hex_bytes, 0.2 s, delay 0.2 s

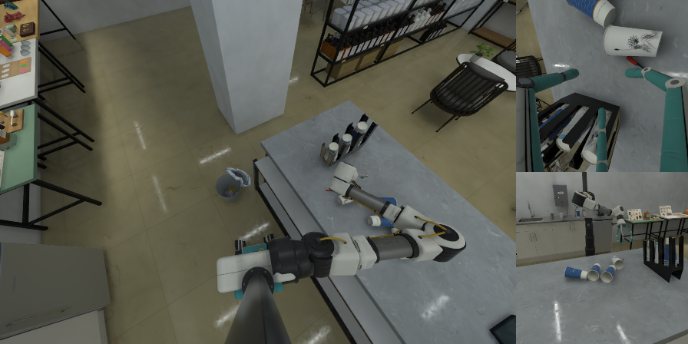R 548 928 427, 55 80 26, -84 53 16, 89, tips 0 -51 200, 44 25 199, -44 25 199. Base. Head -9 63. Camera 2037, -1 89 45, 100 1 0

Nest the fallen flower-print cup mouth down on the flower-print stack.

98197F82C9467C36137C4800800800800800800800800800800800800800800
